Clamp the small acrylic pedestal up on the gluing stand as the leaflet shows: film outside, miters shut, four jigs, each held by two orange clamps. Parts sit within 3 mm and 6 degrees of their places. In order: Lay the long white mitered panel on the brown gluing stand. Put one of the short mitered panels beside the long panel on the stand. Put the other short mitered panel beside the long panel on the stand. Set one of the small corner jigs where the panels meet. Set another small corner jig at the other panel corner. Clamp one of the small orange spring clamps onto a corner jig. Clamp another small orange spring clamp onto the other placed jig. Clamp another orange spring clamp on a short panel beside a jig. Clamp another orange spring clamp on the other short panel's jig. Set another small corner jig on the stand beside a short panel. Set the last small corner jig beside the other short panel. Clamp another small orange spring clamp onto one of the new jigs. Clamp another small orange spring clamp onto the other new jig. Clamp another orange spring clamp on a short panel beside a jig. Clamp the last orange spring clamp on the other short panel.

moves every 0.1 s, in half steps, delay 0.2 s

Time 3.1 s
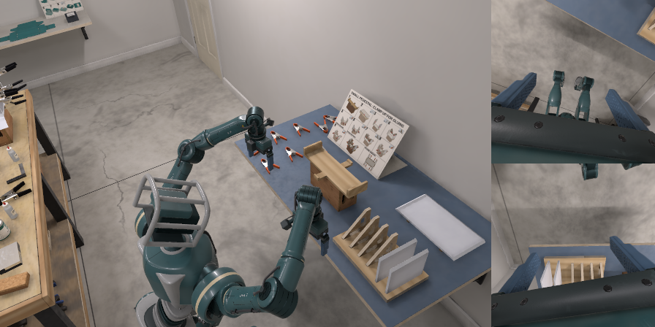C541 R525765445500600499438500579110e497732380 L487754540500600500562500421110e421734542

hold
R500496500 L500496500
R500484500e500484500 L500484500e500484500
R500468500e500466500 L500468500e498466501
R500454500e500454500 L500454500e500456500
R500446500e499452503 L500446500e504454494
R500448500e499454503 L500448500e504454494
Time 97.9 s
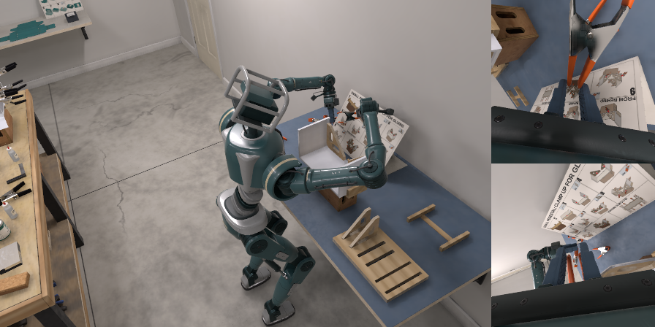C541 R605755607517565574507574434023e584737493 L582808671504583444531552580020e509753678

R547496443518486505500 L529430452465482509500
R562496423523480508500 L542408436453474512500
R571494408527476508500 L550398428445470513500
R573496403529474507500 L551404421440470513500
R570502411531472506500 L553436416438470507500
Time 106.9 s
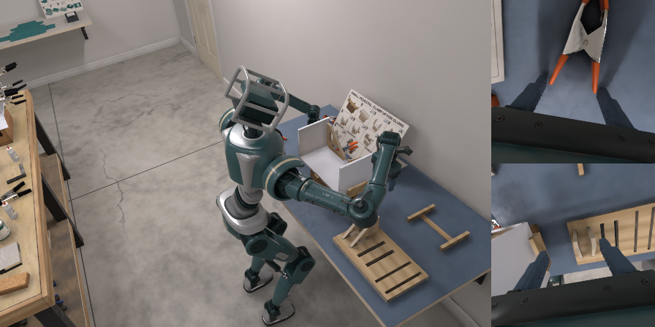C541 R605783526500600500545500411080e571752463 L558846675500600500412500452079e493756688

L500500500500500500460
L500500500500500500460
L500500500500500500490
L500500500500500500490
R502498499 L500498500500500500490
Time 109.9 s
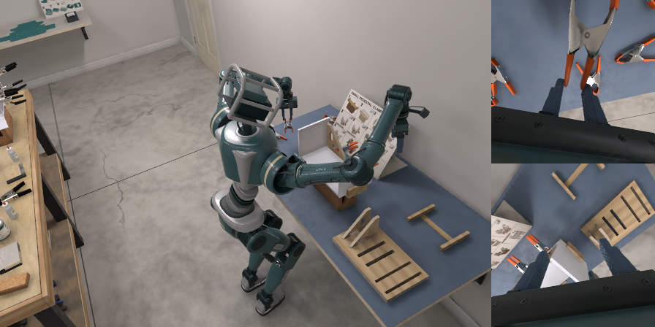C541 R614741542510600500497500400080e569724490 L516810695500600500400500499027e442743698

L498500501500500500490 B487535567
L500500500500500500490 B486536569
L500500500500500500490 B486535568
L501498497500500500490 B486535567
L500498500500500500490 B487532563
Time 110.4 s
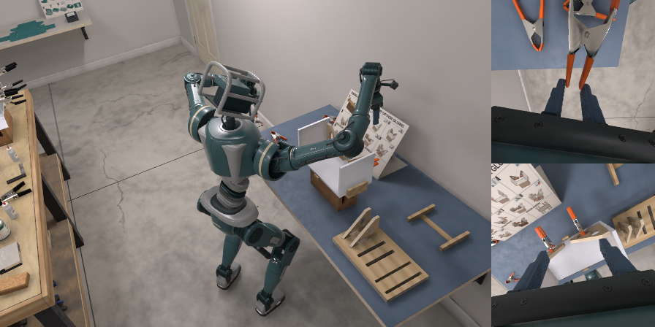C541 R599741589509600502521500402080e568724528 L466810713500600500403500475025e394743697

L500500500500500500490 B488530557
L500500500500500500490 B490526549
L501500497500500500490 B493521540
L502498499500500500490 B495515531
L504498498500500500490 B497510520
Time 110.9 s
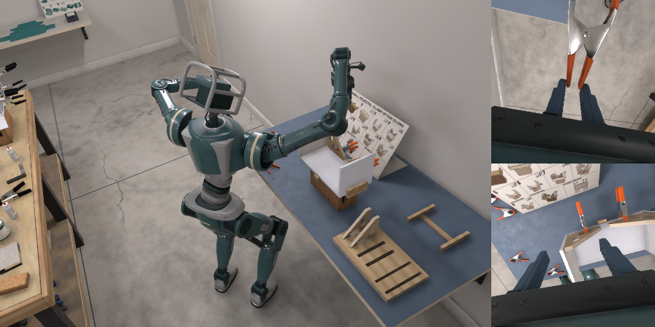C541 R578740622509600503540500408080e560724556 L424810718501600500410501456022e356743689

B498505509
L502500499 B502502508
B507503517
B513506531
B519509544
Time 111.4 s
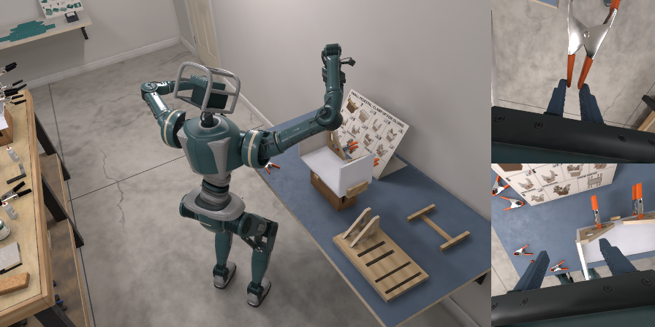C541 R573741634509600505546500411080e559724565 L413809719501600500413501450021e347743686

B523512555
B527514564
B529516571
L498500501 B531517576
B532517578
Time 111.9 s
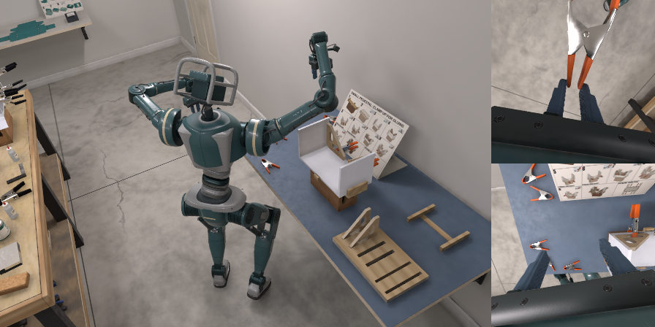C541 R557741679507600506565500424080e559724605 L382810726501600500426501432021e327743680

B532517577
B530516575
B528515568
B525513561
B521511550
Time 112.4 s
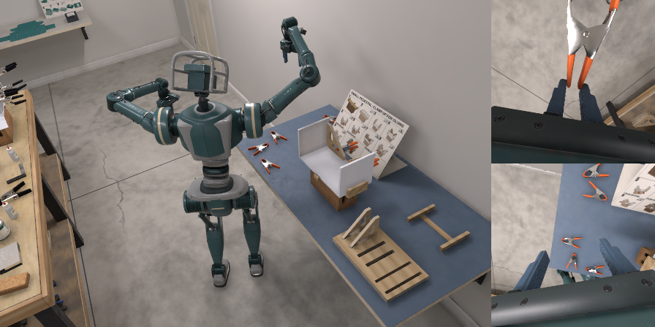C541 R529740723506600508581500442080e547724657 L347810726501600500445501416021e303743665

B515508539
B510505526
B505502512
hold
hold
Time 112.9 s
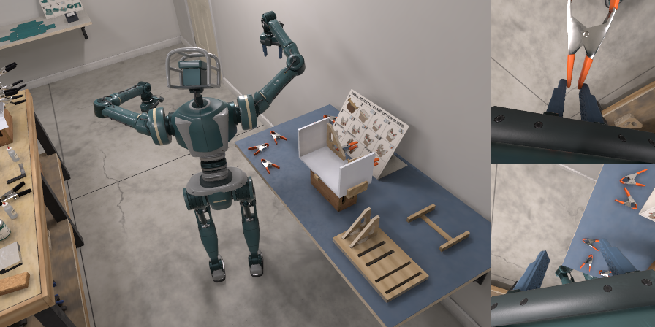C541 R510740743505600508588500453080e536724679 L329810722501600501456501410021e294743657

hold
hold
hold
hold
hold
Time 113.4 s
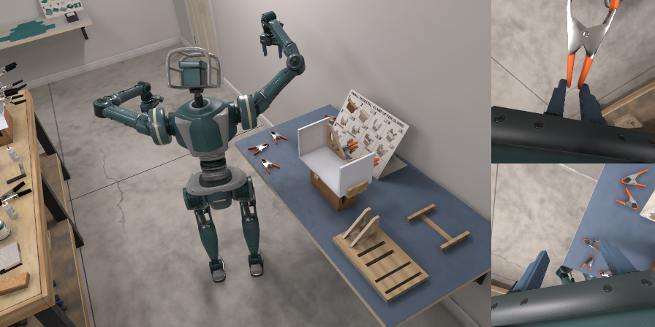C541 R510740742505600509588500452080e537724679 L330810722501600500456501410021e294743657

R514512498500508500500 L495484493500510500500
R531526495502516499500 L488466483500522500500
R556548489503528497500 L478438470500538500500
R577564486503538497500 L470418461499552498500
R591576484505546496500 L466406458499558498500
R595580483504550494500 L469412459498558501500
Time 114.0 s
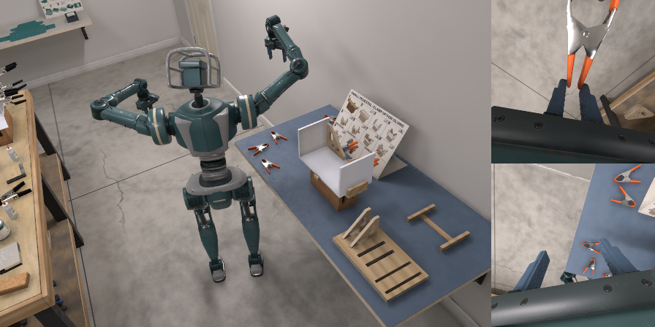C541 R521750741508599509577500437080e543731675 L325798717501600501434501425021e291742649

R595582483504550494500 L475430467498546501500e495488467
R594582481504550494500 L483452477498530501500e498490479
R596582480501548493500 L493476488497514499500
R596582480501550493500
R595582478500550491500 L498500501500502500500
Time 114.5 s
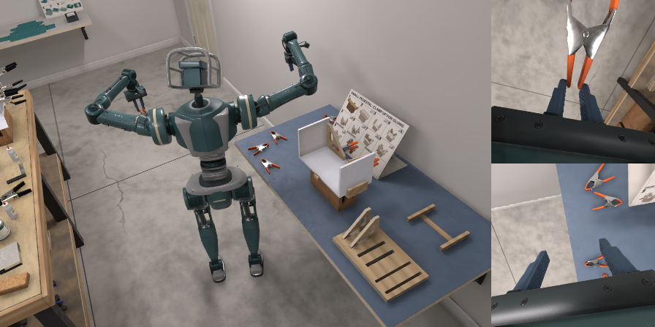C541 R546771736517598508542500409080e551748665 L320782709501600500412501452021e290741642

R594580477500550491500
R596580476500550491500
R594580477500548491500
R594582477499548492500
R594580477499550492500
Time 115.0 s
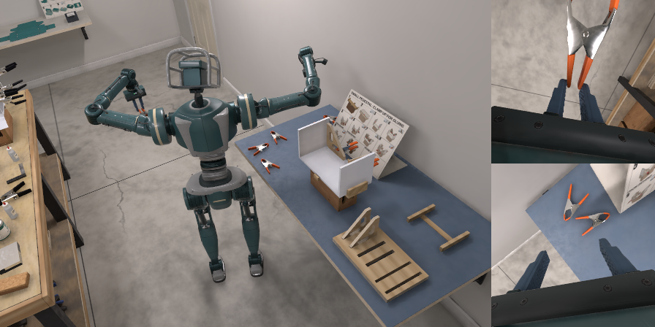C541 R571792731525597499498499400080e553759659 L320782709501600500412501452021e290741642

R594580477499550492500
R592578475499548492500
R588578477497546493500
R581578480497544493500e486490558
R560574487499532494500e483506555 Le501500502
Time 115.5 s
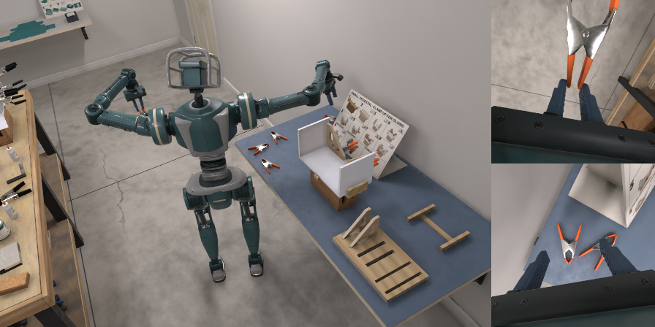C541 R596814725527595485455499411080e552757664 L320782709500600500412501452021e290741642

R539572494500520496500
R518556501
R505538502501502497500
R499518503
hold
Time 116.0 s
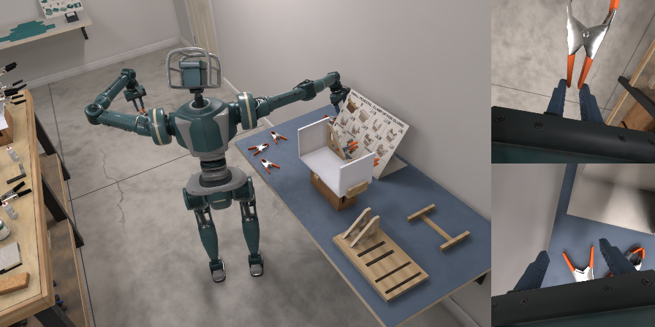C541 R605831723527594479440500420080e548759675 L320782709500600500412501452021e290741642

hold
R500500500
R500502500
R499512498
R497522499500498500500
R496538500
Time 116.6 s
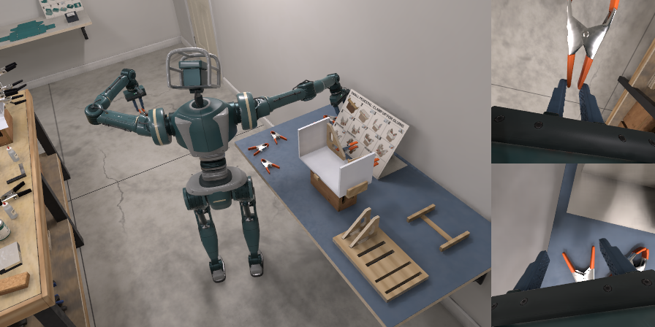C541 R605831723527594480440500420080e548760675 L320782709500600500412501452021e290741642

R494548501500498500500
R496548500500498500500
R499542498
R500532500
R501518502
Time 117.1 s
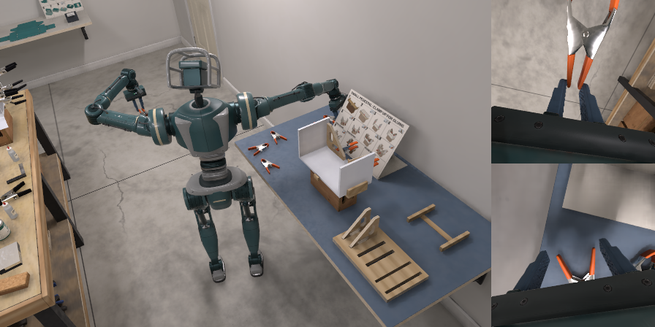C541 R603843723528594480442500419080e547764678 L320782709500600500412501452021e290741642

R500508500
R500502500
hold
hold
R500500500500498500460
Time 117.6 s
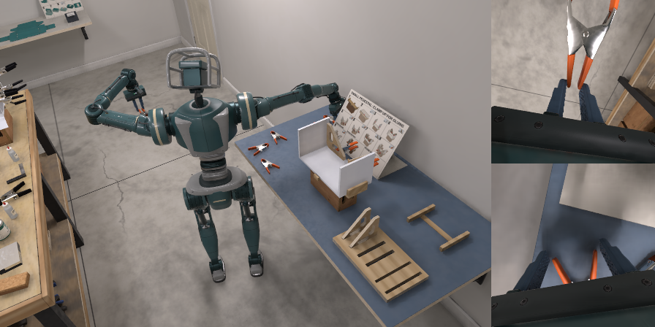C541 R603846723527594480442500419080e546765679 L320782709500600500412501452021e290741642

R500500500500498500460
R500500500500500500460
R500500500500500500460
R500500500500500500490
R500500500500500500490
R500494500500500500490 L509496505
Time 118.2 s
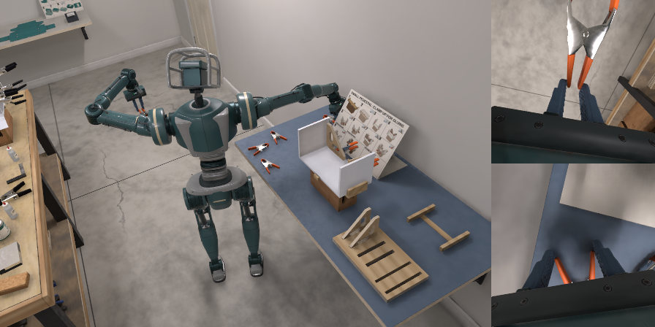C541 R603846723528594480442500418053e546765679 L320782709500600500412501452021e290741642

R499484498500500500490 L522490516500504500500
R496464502500498500490 L545482533500508500500
R489442505501492502490 L570470550500512500500
R475418513502480504490 L588462562500516500500e547448584
R463400520501468506500 L597458569500518500500e560446589
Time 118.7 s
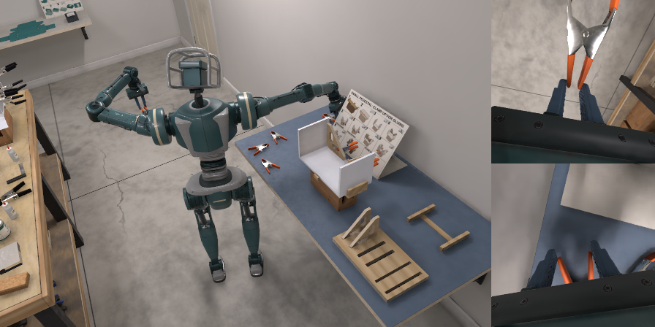C541 R603841723528594480443500418053e548761674 L326780714500600500410500456021e293736650

R455388526501460508490 L600458570499518498500e571450589
R449384529501458508490 L601458572499518498500
R447382529503456507490 L601456572500520500500
R447380529501454506490 L601458572500520500500
R447380529499454507490 L598458571500518500500e601478572
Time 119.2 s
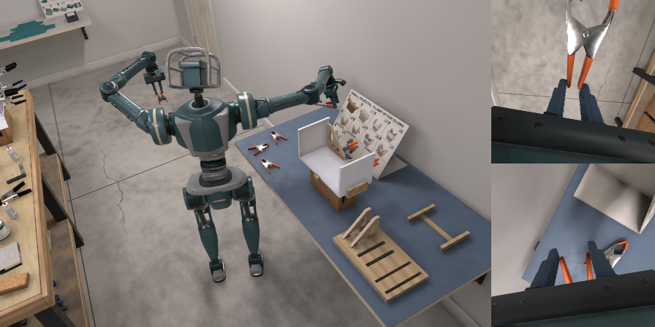C541 R592812729528596492472500404046e553758661 L352768732500600499404500471021e313725674

R445380530499454507490 L594462566500516500500e608480562
R442384532500454509490 L578466555502514499500e594488546
R436390534500454509490 L556476539502510499500e573496532
R423408540499454507490 L529486522502506499500e539498516
R407430547498454505490 L511494510
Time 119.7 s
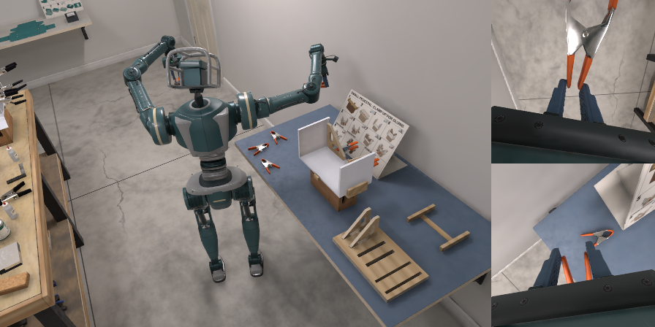C541 R578781736523597503513500401039e551752666 L376758749500600498401500486021e338721689

R392450553496454506490
R383464557496456506490
R379470559497456508490
R379472559497454508490
R381472558497456508490
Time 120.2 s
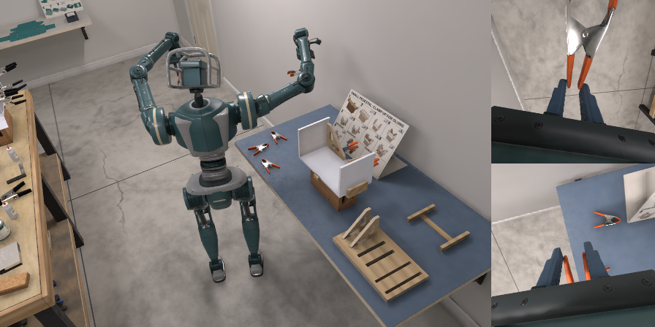C541 R552765749516598508552499415032e545744678 L378757751500600499401500488021e340721690

R387474556496458506490
R404478546498464505490
R429486533500474504490
R460492517499486503490
R485496506500494500490
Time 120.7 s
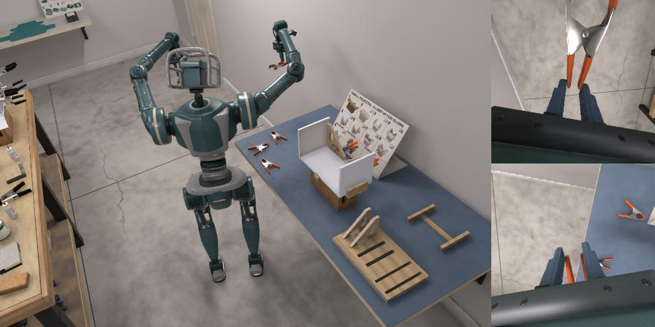C541 R523759762508599509579499439028e534737691 L378757751500600499401500488021e340721690

R498498501500498500490
R502500499501500502490
R500500500501500502490
hold
B498499495
